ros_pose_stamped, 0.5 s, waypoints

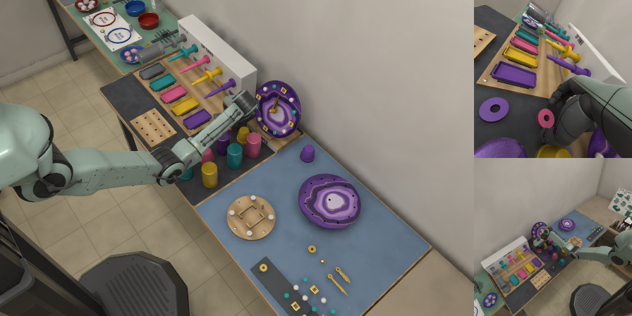R 745 160 42, -1 0 -100, 46 89 0, 58, tips 20 17 148, 31 95 150, 8 94 149, -13 48 80. Base. Camera 131 -614 1210, 36 44 -82, 78 -63 1
pose: {position: {x: 0.7454, y: 0.1595, z: 0.0425}, orientation: {x: -0.235, y: -0.972, z: -0.001, w: 0.003}}
gripper: {position: 0.0581}
thumb: {thumb_x: 0.0196, thumb_y: 0.0175, thumb_z: 0.1483}
index: {index_x: 0.0310, index_y: 0.0951, index_z: 0.1498}
middle: {middle_x: 0.0080, middle_y: 0.0944, middle_z: 0.1494}
ring: {ring_x: -0.0132, ring_y: 0.0484, ring_z: 0.0796}
base: {forward: 0.0000, left: 0.0000, turn_left: 0.000}

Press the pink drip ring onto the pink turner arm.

pose: {position: {x: 0.7461, y: 0.1611, z: 0.0227}, orientation: {x: -0.234, y: -0.972, z: -0.001, w: 0.003}}
thumb: {thumb_x: 0.0197, thumb_y: 0.0176, thumb_z: 0.1484}
index: {index_x: 0.0310, index_y: 0.0949, index_z: 0.1498}
ring: {ring_x: -0.0131, ring_y: 0.0484, ring_z: 0.0796}
base: {forward: -0.0001, left: 0.0000, turn_left: 0.000}
